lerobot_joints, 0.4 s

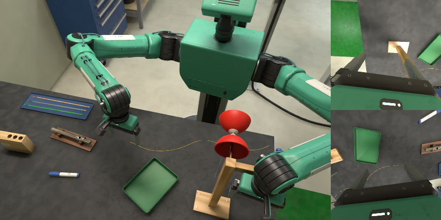R joints 113 44 -96 101 106 -95 57, 578 -215 255, 5 0 -100, 1 -100 0, 100. L joints 114 40 -100 84 -73 98 -136, 645 255 272, 0 0 -100, 0 -100 0, 110. Torso joints 590. Camera 948 115 1015, -56 -25 -79, -38 92 -2
{"right_j1.pos": 113.3, "right_j2.pos": 44.1, "right_j3.pos": -96.4, "right_j4.pos": 101.2, "right_j5.pos": 105.8, "right_j6.pos": -94.6, "right_j7.pos": 56.5, "right_grip.pos": 91, "left_j1.pos": 114.0, "left_j2.pos": 40.4, "left_j3.pos": -99.6, "left_j4.pos": 84.4, "left_j5.pos": -72.6, "left_j6.pos": 97.8, "left_j7.pos": -136.4, "left_grip.pos": 100, "t1.pos": 590.3}

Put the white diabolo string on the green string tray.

{"right_j1.pos": 114.6, "right_j2.pos": 42.2, "right_j3.pos": -95.9, "right_j4.pos": 116.5, "right_j5.pos": 94.7, "right_j6.pos": -83.7, "right_j7.pos": 71.1, "right_grip.pos": 78, "left_j1.pos": 113.9, "left_j2.pos": 40.5, "left_j3.pos": -99.6, "left_j4.pos": 84.5, "left_j5.pos": -72.6, "left_j6.pos": 97.8, "left_j7.pos": -136.4, "left_grip.pos": 100, "t1.pos": 590.4}
